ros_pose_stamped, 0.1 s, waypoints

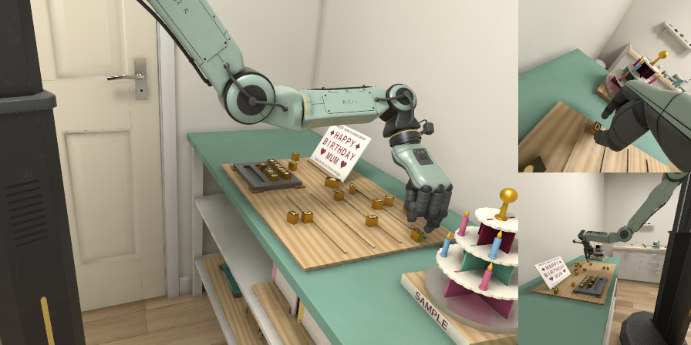R 546 -422 61, -1 -3 -100, -44 -90 3, 15, tips 19 32 148, 20 80 150, 8 52 90, -13 48 80. Base. Camera -246 -674 452, 68 63 -38, 70 -71 6
pose: {position: {x: 0.5460, y: -0.4225, z: 0.0612}, orientation: {x: 0.974, y: -0.228, z: 0.000, w: 0.015}}
gripper: {position: 0.0152}
thumb: {thumb_x: 0.0191, thumb_y: 0.0318, thumb_z: 0.1484}
index: {index_x: 0.0205, index_y: 0.0799, index_z: 0.1503}
middle: {middle_x: 0.0075, middle_y: 0.0522, middle_z: 0.0896}
ring: {ring_x: -0.0134, ring_y: 0.0484, ring_z: 0.0800}
base: {forward: 0.0000, left: 0.0000, turn_left: 0.000}

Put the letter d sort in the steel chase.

pose: {position: {x: 0.5473, y: -0.4218, z: 0.0502}, orientation: {x: 0.974, y: -0.224, z: 0.000, w: 0.017}}
thumb: {thumb_x: 0.0190, thumb_y: 0.0317, thumb_z: 0.1484}
index: {index_x: 0.0198, index_y: 0.0801, index_z: 0.1503}
middle: {middle_x: 0.0074, middle_y: 0.0521, middle_z: 0.0896}
ring: {ring_x: -0.0134, ring_y: 0.0493, ring_z: 0.0788}
base: {forward: 0.0004, left: 0.0000, turn_left: 0.000}
